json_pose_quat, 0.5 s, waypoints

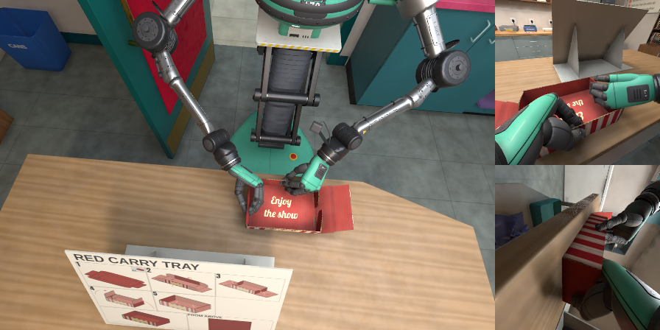R 586 -119 28, 87 1 -49, -2 100 -1, 1, tips 12 38 122, 21 54 124, 1 53 126, -13 54 122, -28 52 109. L 497 -13 40, -3 -62 -78, -99 10 -3, 0, tips 15 -39 124, 21 -51 126, 3 -51 125, -13 -47 121, -27 -49 110. Base. Camera 778 -132 765, -41 0 -91, -8 100 4
{"right": {"position": [0.586, -0.119, 0.028], "rotation": [0.504, -0.010, 0.864, 0.003], "gripper": 0.001, "thumb": [0.012, 0.038, 0.122], "index": [0.021, 0.054, 0.124], "middle": [0.001, 0.053, 0.126], "ring": [-0.013, 0.054, 0.122], "little": [-0.028, 0.052, 0.109]}, "left": {"position": [0.497, -0.013, 0.040], "rotation": [0.233, 0.630, -0.703, 0.233], "gripper": 0.000, "thumb": [0.015, -0.039, 0.124], "index": [0.021, -0.051, 0.126], "middle": [0.003, -0.051, 0.125], "ring": [-0.013, -0.047, 0.121], "little": [-0.027, -0.049, 0.110]}, "base": [0.000, 0.000, 0.000]}

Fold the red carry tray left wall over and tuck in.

{"right": {"position": [0.588, -0.119, 0.028], "rotation": [0.500, -0.006, 0.866, 0.001], "gripper": 0.000, "thumb": [0.019, 0.066, 0.108], "index": [0.020, 0.043, 0.119], "middle": [0.005, 0.039, 0.118], "ring": [-0.012, 0.047, 0.119], "little": [-0.028, 0.053, 0.109]}, "left": {"position": [0.499, -0.014, 0.039], "rotation": [0.233, 0.630, -0.704, 0.232], "thumb": [0.016, -0.073, 0.106], "index": [0.019, -0.025, 0.113], "middle": [0.004, -0.050, 0.124], "ring": [-0.011, -0.040, 0.117]}}
